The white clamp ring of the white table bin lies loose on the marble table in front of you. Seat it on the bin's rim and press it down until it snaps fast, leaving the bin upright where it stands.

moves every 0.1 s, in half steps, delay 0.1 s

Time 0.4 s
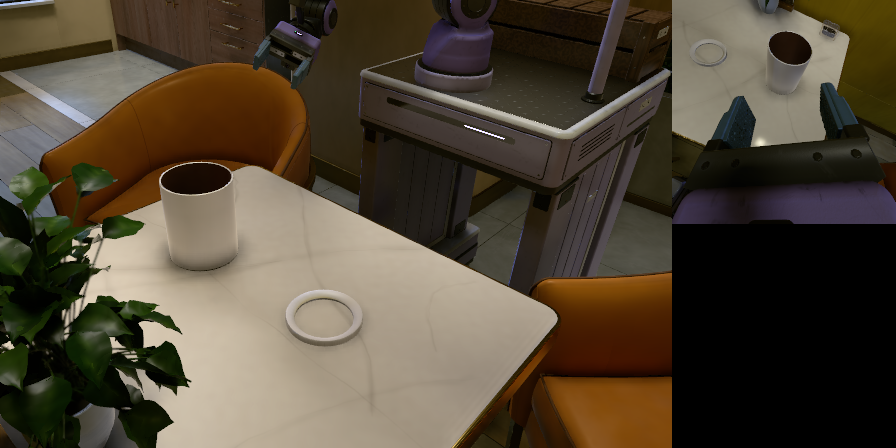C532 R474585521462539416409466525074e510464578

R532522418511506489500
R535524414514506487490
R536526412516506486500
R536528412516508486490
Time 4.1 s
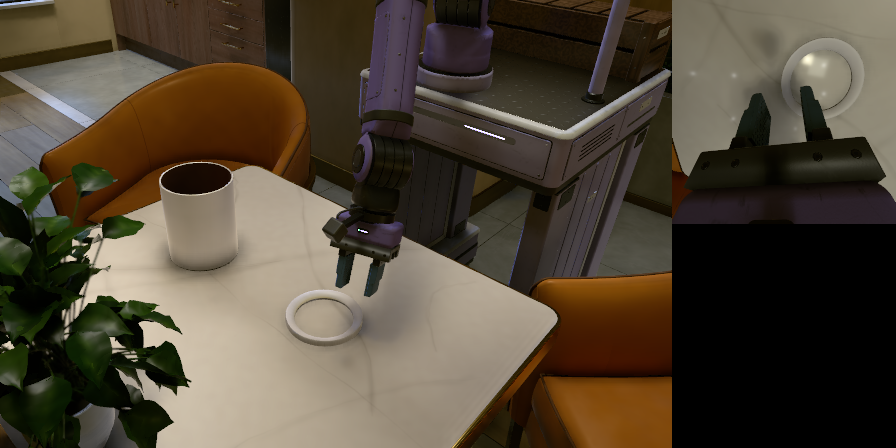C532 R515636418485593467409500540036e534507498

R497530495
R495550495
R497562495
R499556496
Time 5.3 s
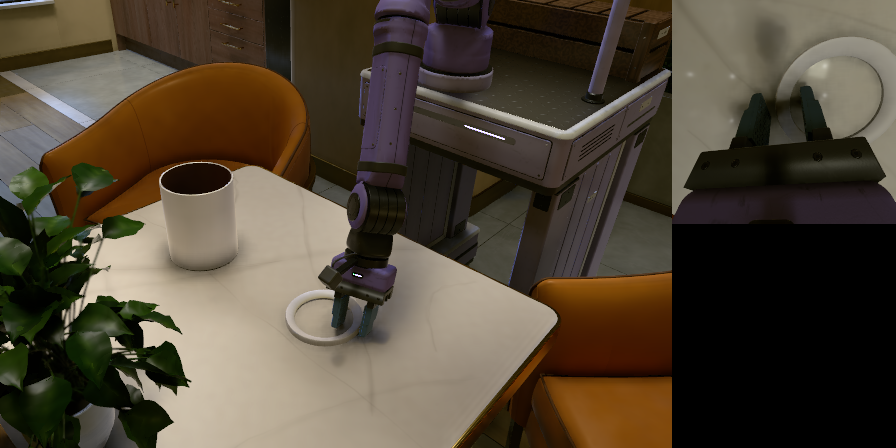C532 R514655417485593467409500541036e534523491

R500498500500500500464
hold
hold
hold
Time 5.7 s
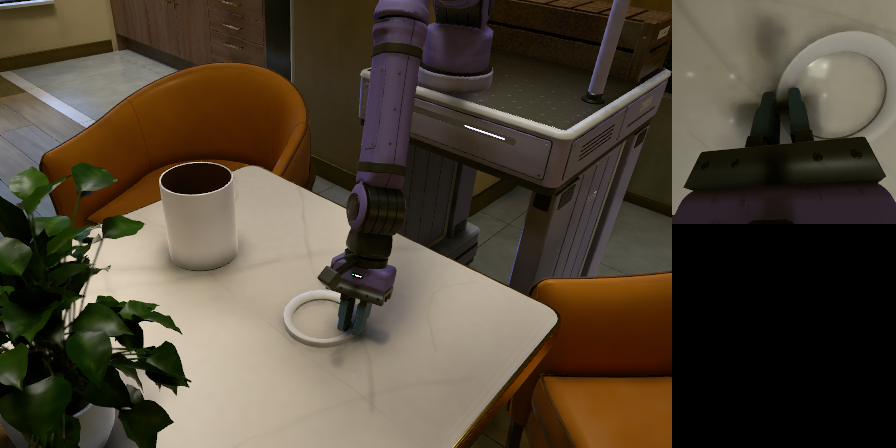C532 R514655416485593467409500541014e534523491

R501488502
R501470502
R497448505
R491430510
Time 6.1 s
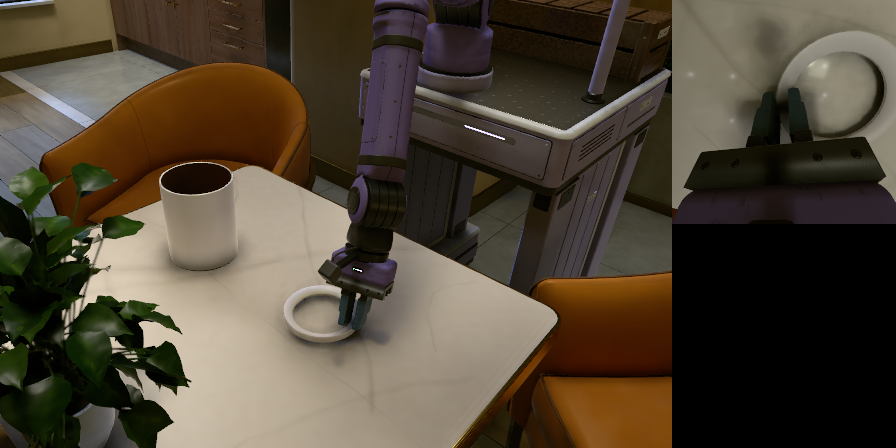C532 R514651417485593467409500540013e534521492

R481416516500504500500e489436532
R474408520500508500500e490432539
R466408526500510500500
R456412534500512500500
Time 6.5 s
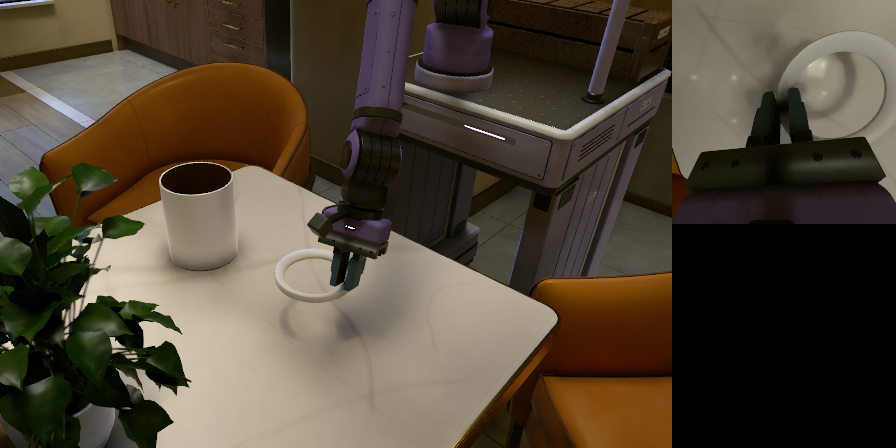C532 R509633420484593467410500544013e532507499

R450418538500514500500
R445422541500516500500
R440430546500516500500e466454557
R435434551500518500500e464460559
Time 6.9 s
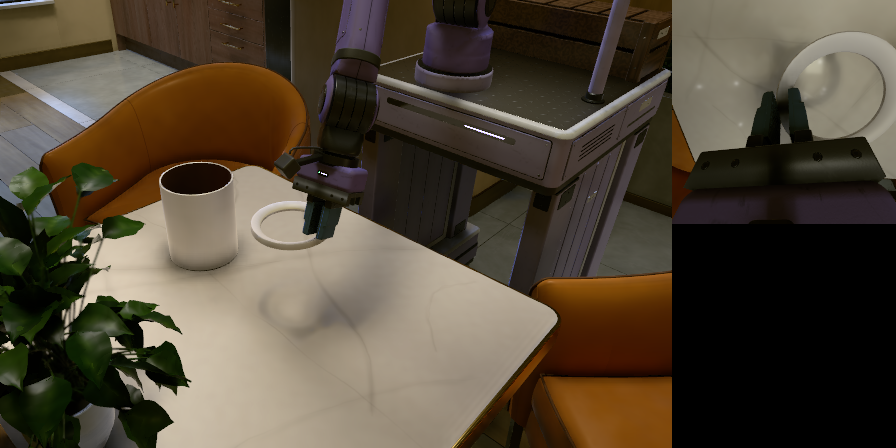C532 R497616428480593469416500554013e527493510

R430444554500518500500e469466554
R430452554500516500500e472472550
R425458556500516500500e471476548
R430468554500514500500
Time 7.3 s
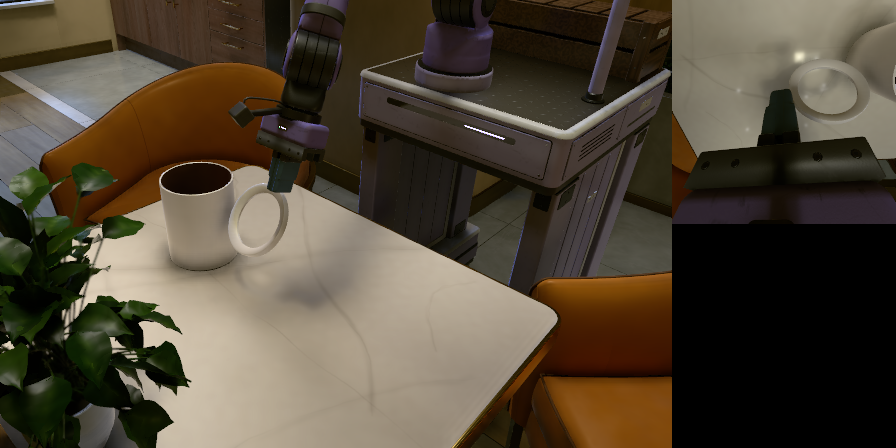C532 R482604440476593471423500564000e520485523

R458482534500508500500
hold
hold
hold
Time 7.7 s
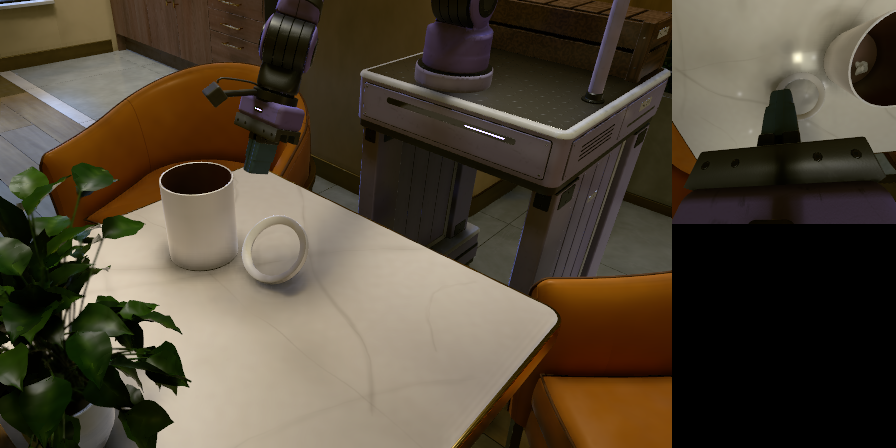C532 R474601445475593473427501568000e516483529

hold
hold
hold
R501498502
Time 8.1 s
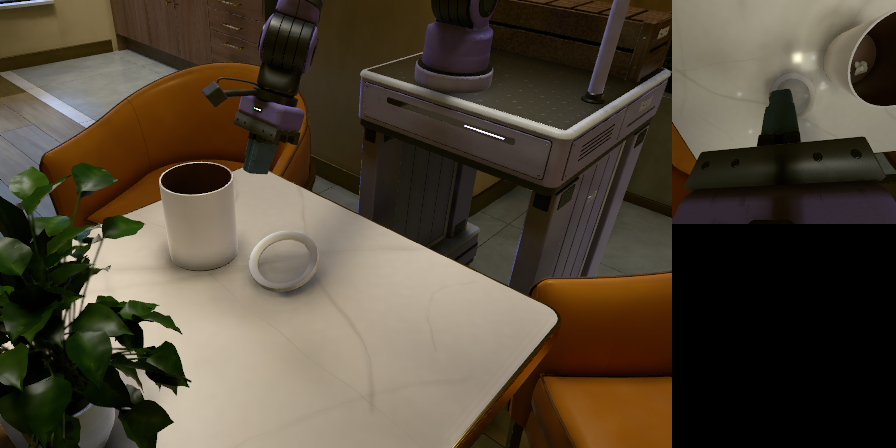C532 R474601446475593473427500568000e516483529

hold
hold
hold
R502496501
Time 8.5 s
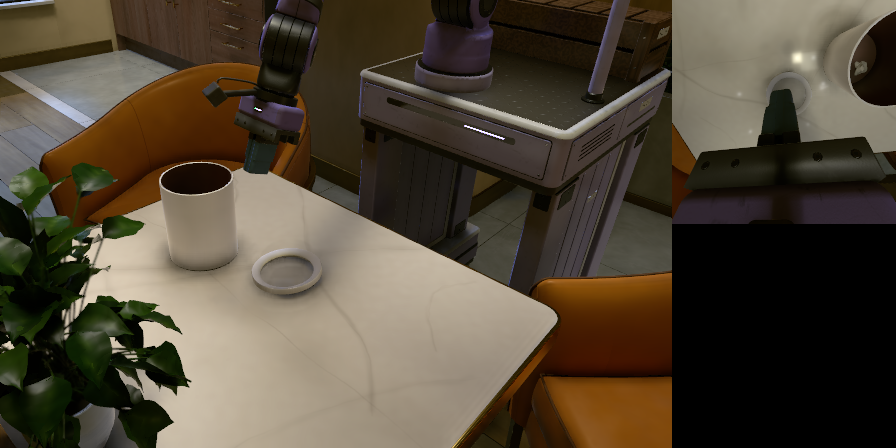C532 R474601446475593473427500568000e516483529

hold
hold
R515514498500500500536
R528534495
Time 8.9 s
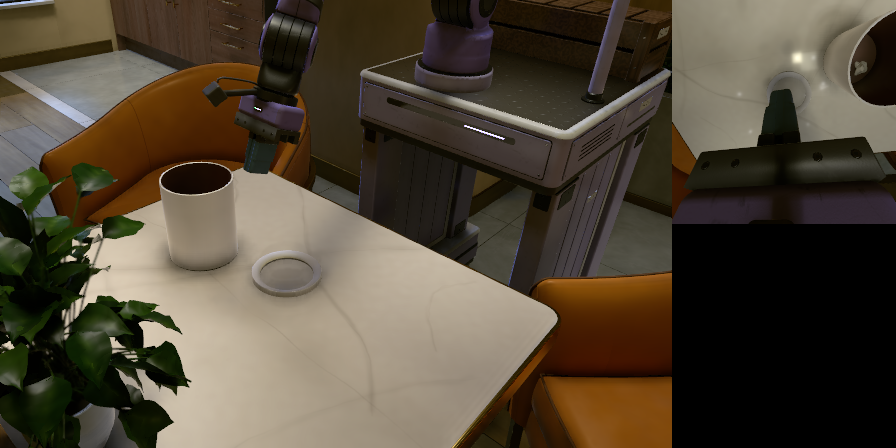C532 R474601446475593473427500568000e516482529

R541556492
R549574495
R552582493
R545586494
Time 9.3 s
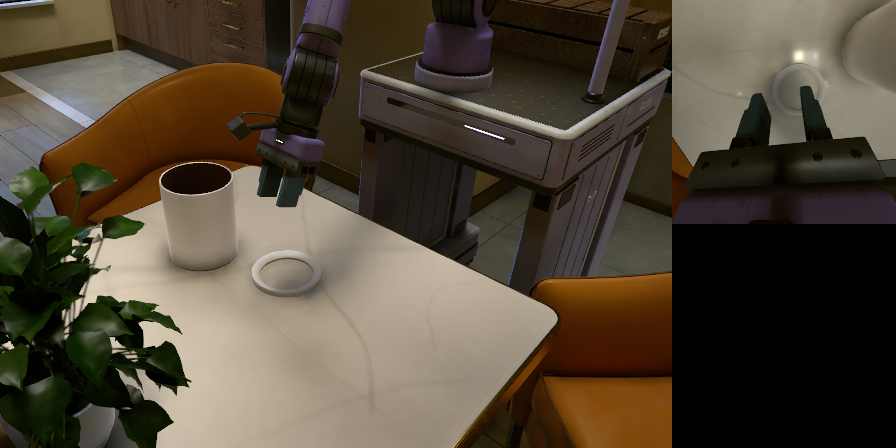C532 R483615444475593473427500568036e521487520

R536590495502500499500
R530592498
R523594498
R518590496
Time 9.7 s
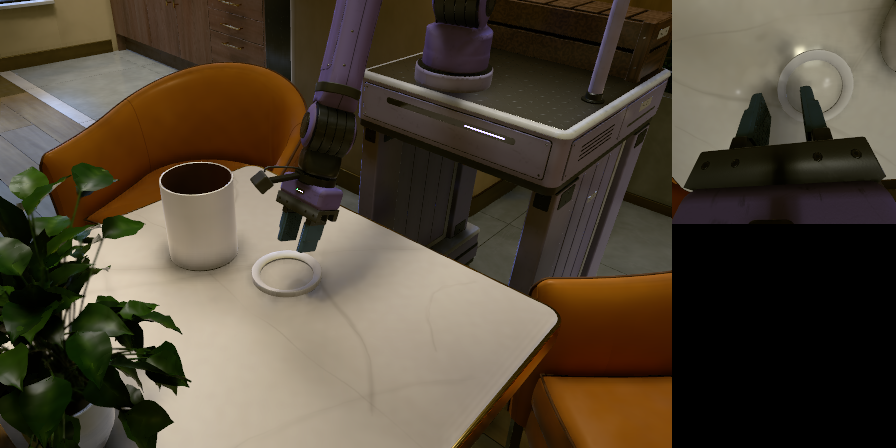C532 R491636443476594474427500568036e527499506

R509574498
R506558502
R501538502
R502524501
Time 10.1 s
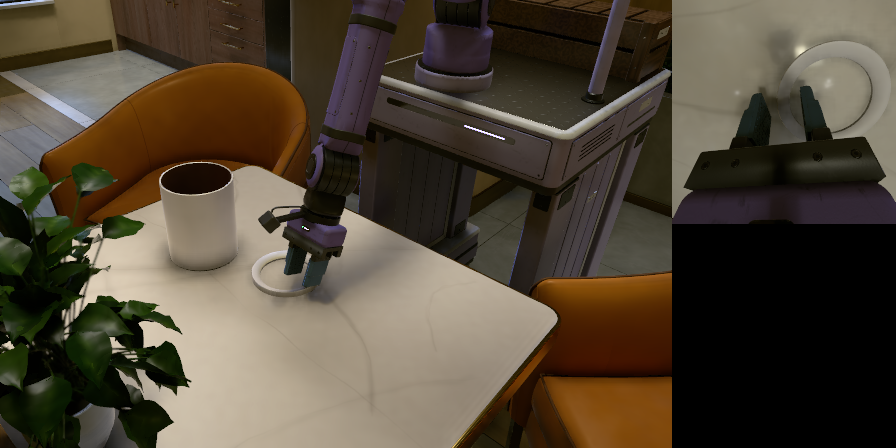C532 R492652442476594474427500568036e531512497

R502516501
R502510501
hold
hold
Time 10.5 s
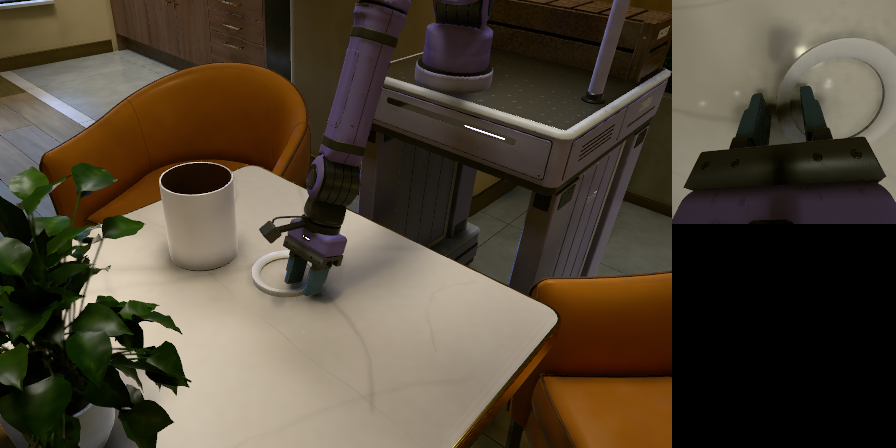C532 R493656442476593474427500568036e532516494

hold
R499498502500500500464
hold
hold
hold
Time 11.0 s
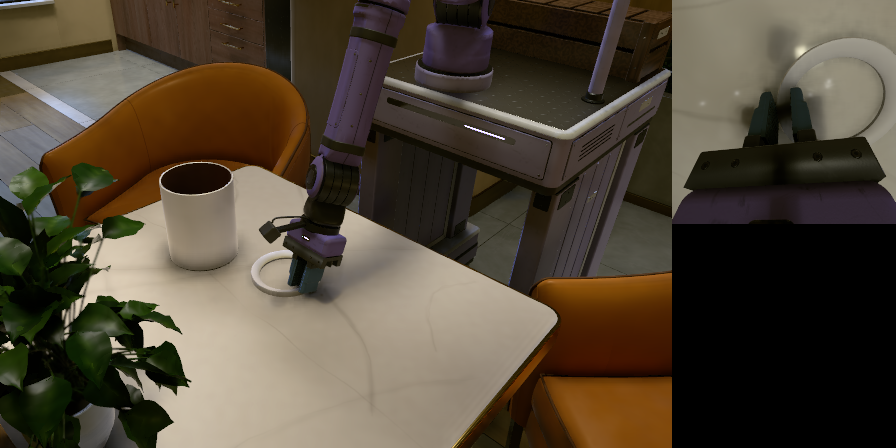C532 R493655442476593474427500568014e532516494

hold
hold
R501492502
R501472502
R500446500
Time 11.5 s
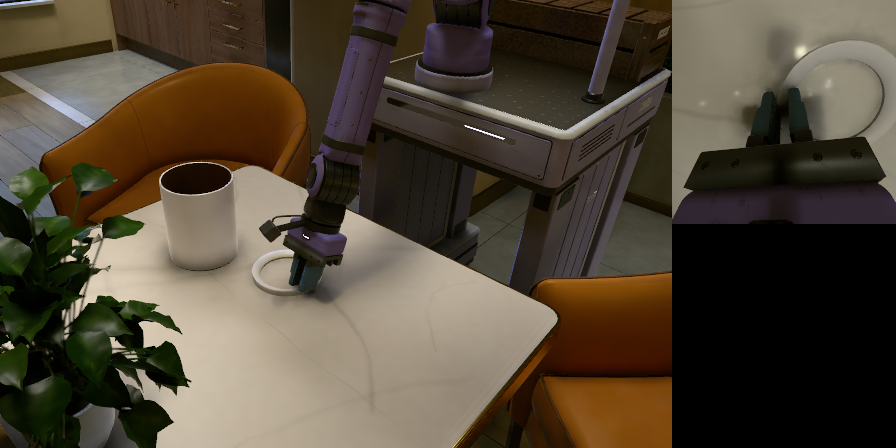C532 R492655442476594474427500568014e532516495

R499424502
R497408503500502500500e491430543
R495396505
R490390508500504500500
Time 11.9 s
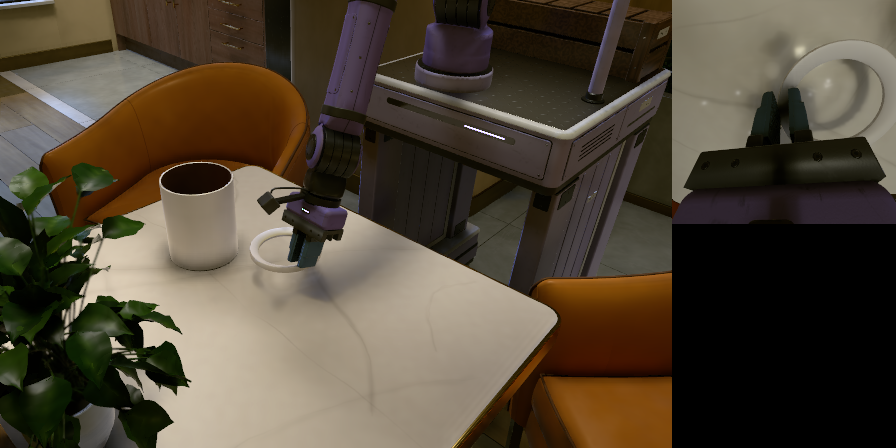C532 R492640442476593474427500569014e531503502

R483392508
R477394510500502500500
R467398516500504500500
R453406522500504500500
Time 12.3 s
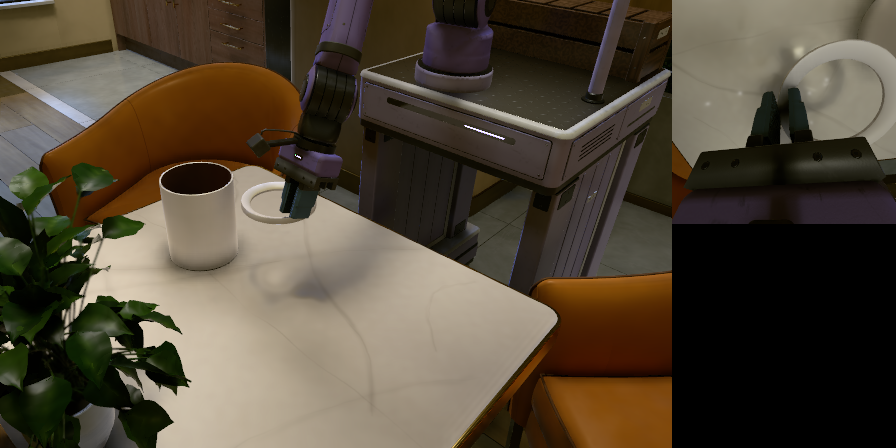C532 R488616444475593474429500570014e526487516

R436422528500504500500
R420442536500504500500
R410468542
R408488542500502500500
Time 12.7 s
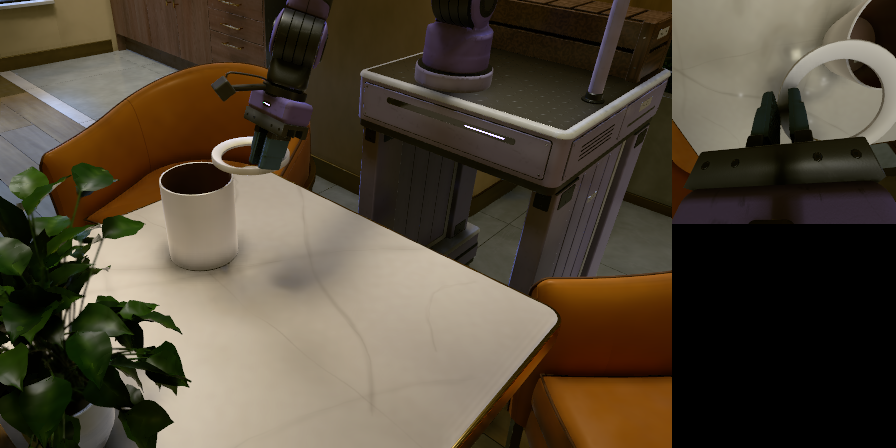C532 R474599450474593475431500572013e518480531

R417502538
R436508528500502500500
R455508521
R476504512
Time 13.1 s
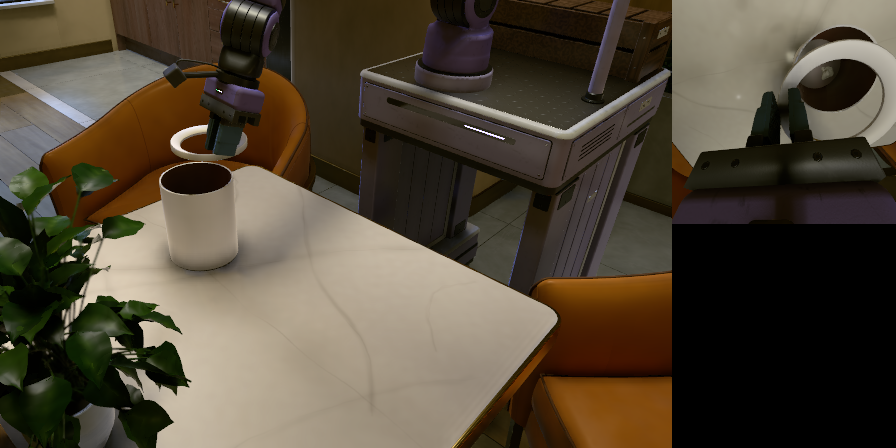C532 R456599458474594476432500573013e506483539

R492500508
R499498502
R502498501
hold
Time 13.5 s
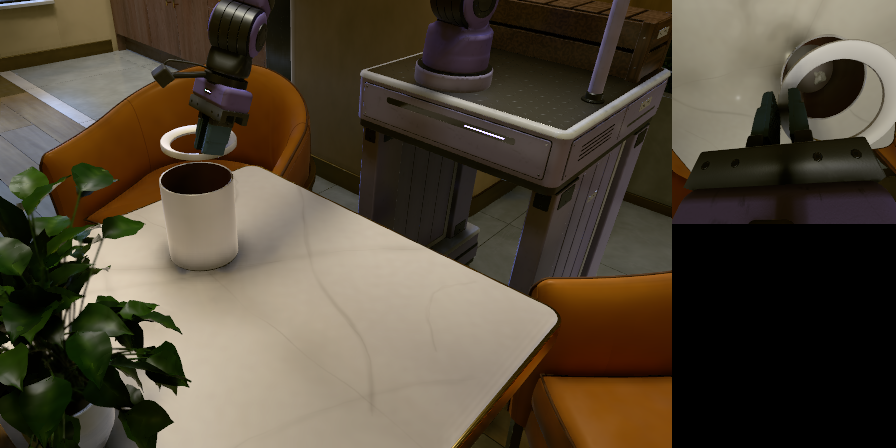C532 R452600459474593476432500573013e504484540

hold
hold
R504498499
hold
hold
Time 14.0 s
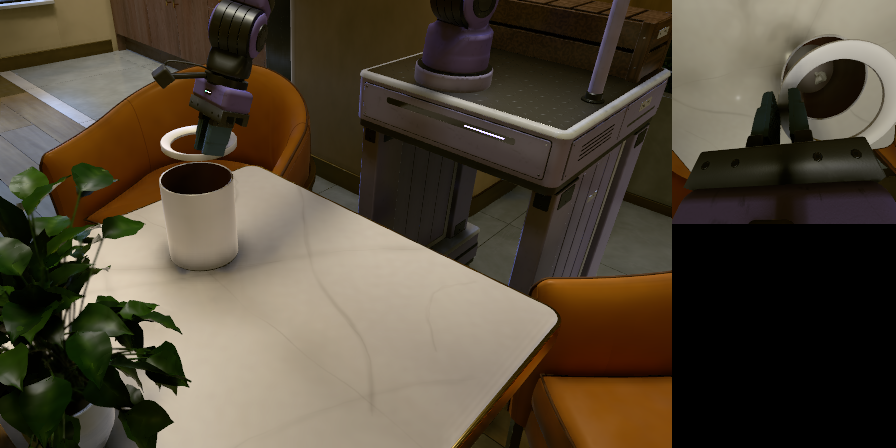C532 R453600459474593476432500573013e504484540

R502496501
hold
R502498501
R497510497
R490522491
R490540491
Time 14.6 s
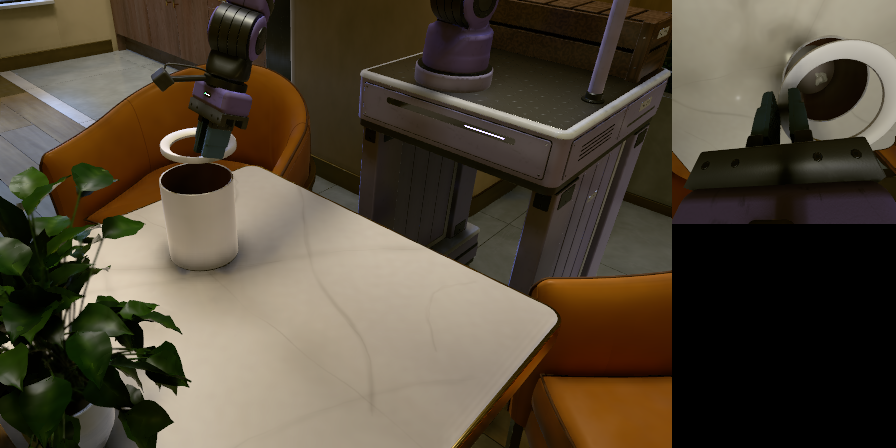C532 R452602458474594476432500573013e504485540

R493550494
R497544497
R500530500
R501516502
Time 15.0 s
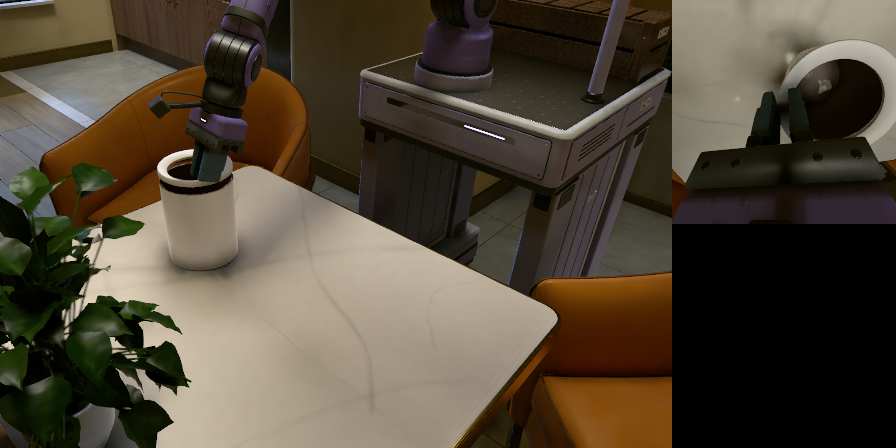C532 R450611457474594476432500573013e500492535

R502512501
R502506501
R502502501
hold
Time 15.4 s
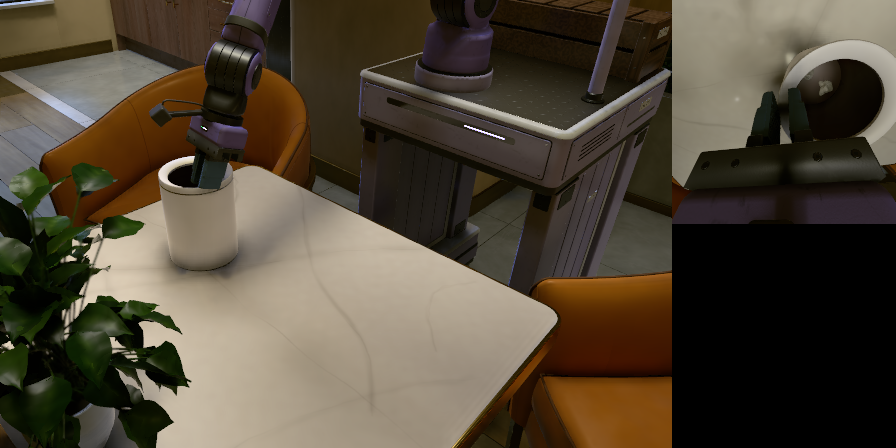C532 R450614457474594476432500573013e500494534

R502498501
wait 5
R499496502
hold
hold
R502498501
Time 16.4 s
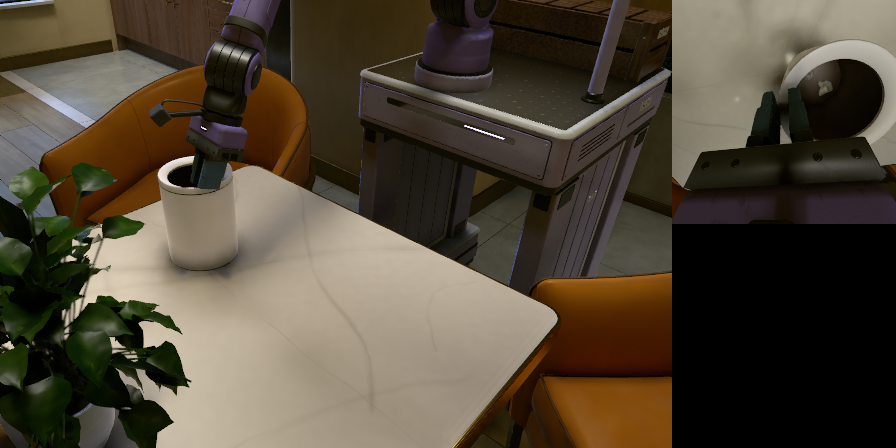C532 R450614457474594476432500573013e500494534

R502498501500500500513
hold
hold
hold
R502496501499500502529
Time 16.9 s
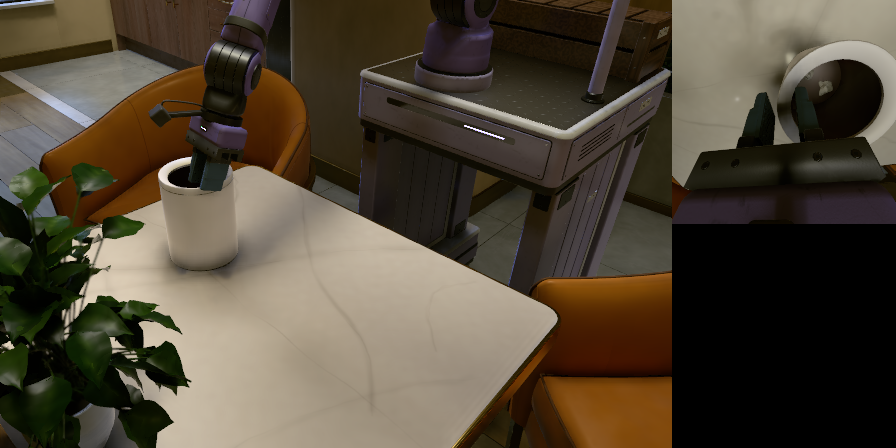C532 R450614457474594476432500573026e500494534

R501488502
R498478506500500500540
R485476519500500500539
R474478528
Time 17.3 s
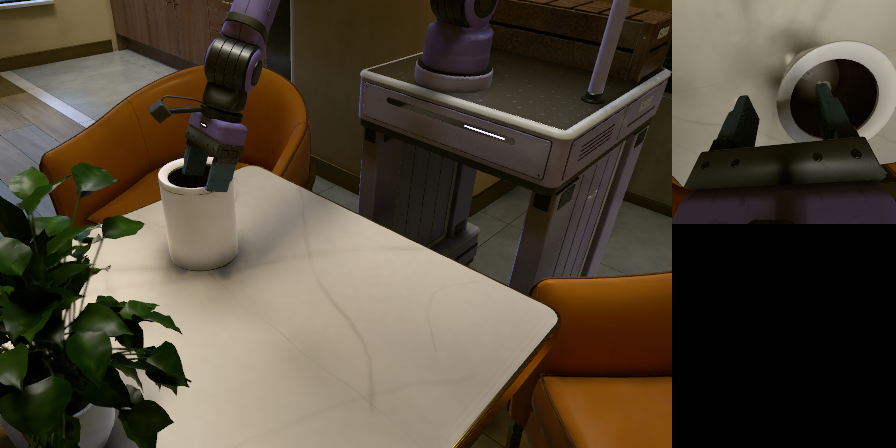C532 R450612458474593476432500574076e500493535

R465486536
R465494538
R473504530
R485510519
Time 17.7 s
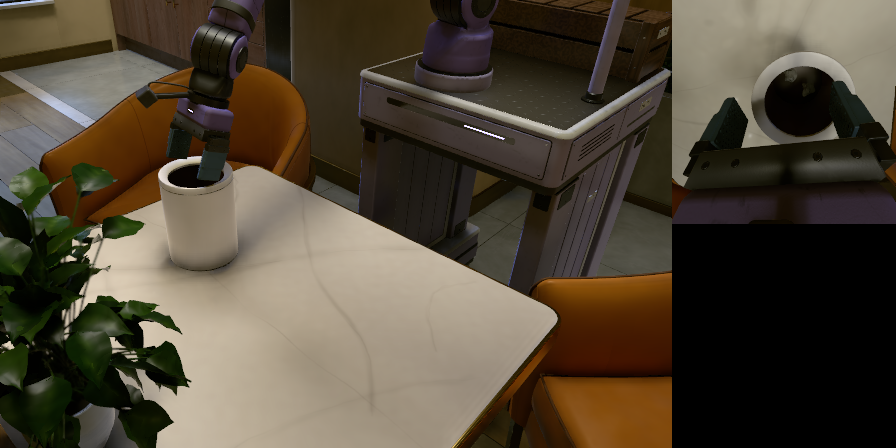C532 R443610464474593476432500573094e496492542

R494512507
R499512504
R502512501
R502512501
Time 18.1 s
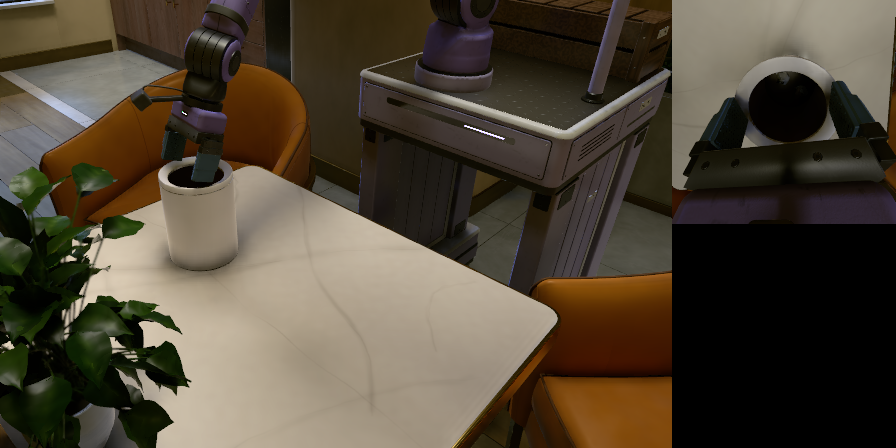C532 R440613467474593476432500573094e494494543

R502512501
R501516502
R501520502
R501524502
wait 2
R501528502
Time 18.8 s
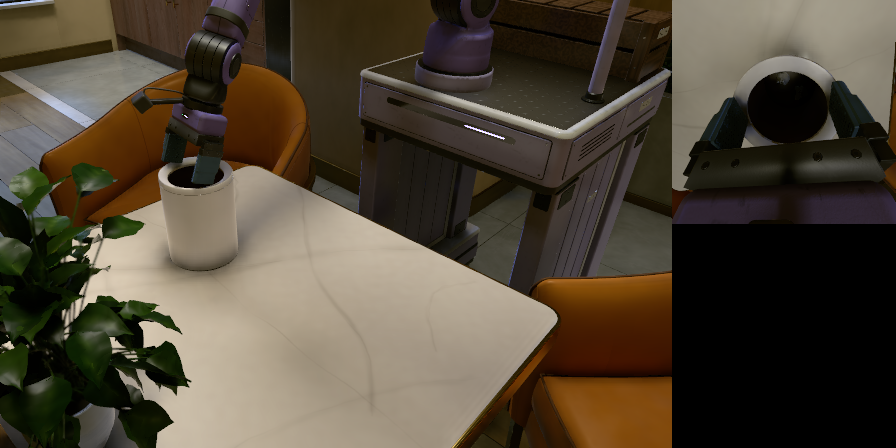C532 R440613467474593475432500573094e494494543

R501534502
R502536501
R502540501
R502542501
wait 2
R501524502
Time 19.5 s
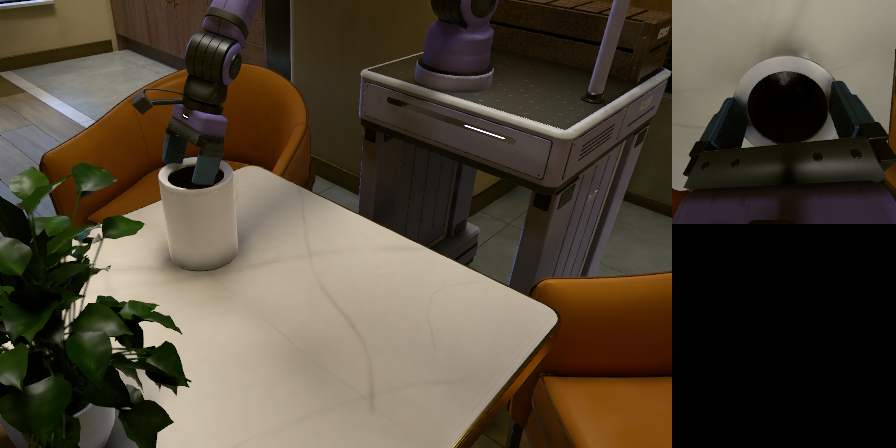C532 R440613467474593475432500573094e493495543

R501506502
R505474505
R510442509
R518420511
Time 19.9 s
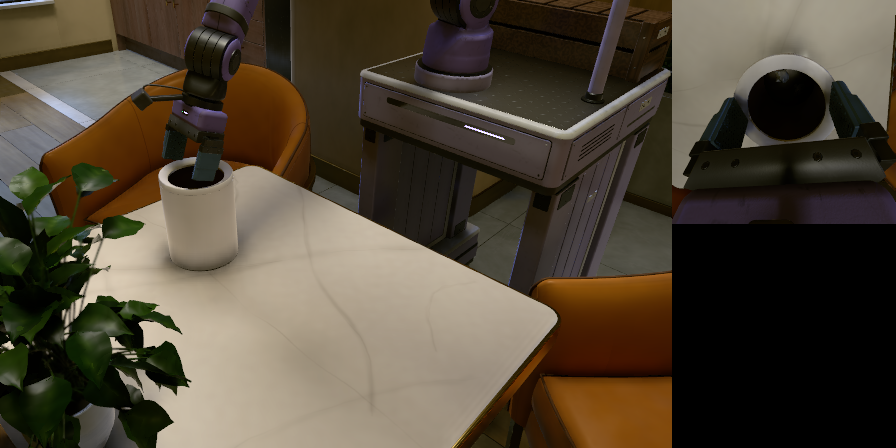C532 R441610467474593476432500573094e494493544

R523422516
R521430520
R523444521
R521460516e523470516
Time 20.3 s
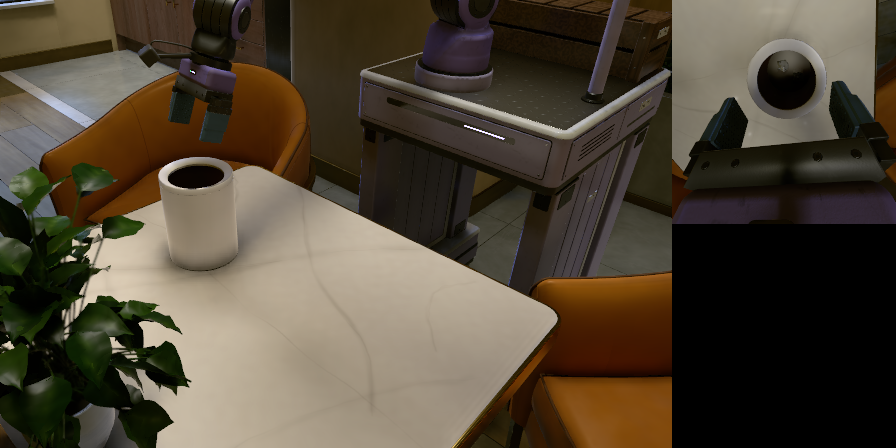C532 R445594471473593476432500573094e499482551

R513474512e516480509
R509486506
hold
hold
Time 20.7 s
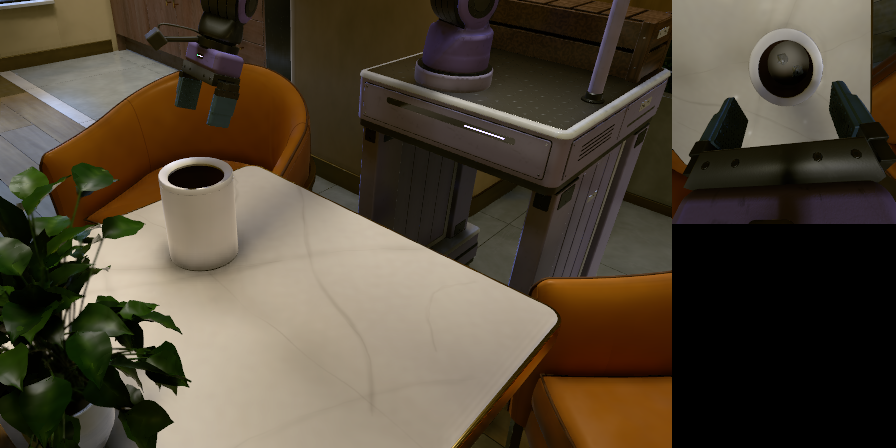C532 R447590473474593476432500573094e503477554

hold
hold
hold
hold
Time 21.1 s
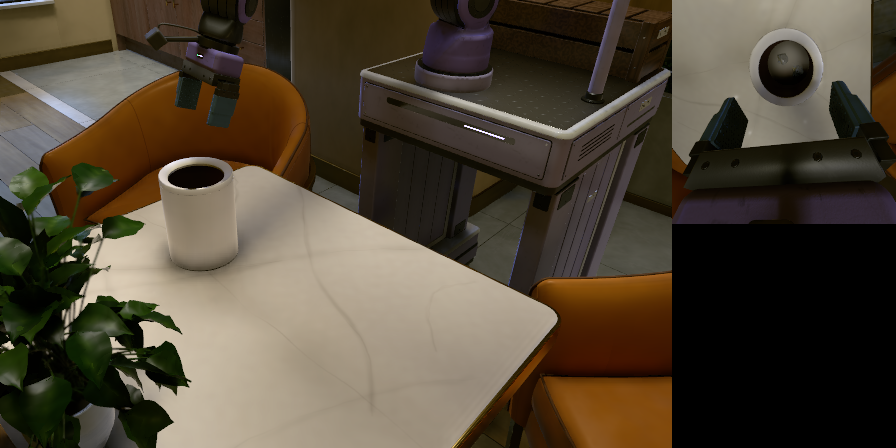C532 R447590473474593476432500573094e503477554

hold
hold
hold
hold
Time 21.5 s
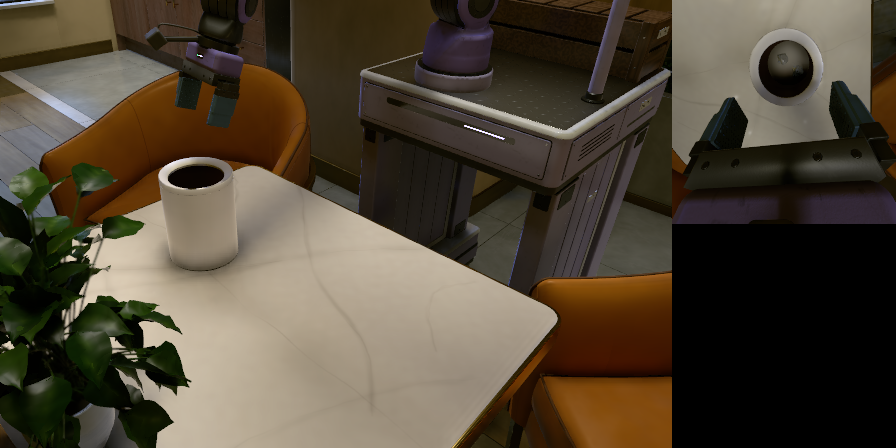C532 R447590473474593476432500573094e503477554

done
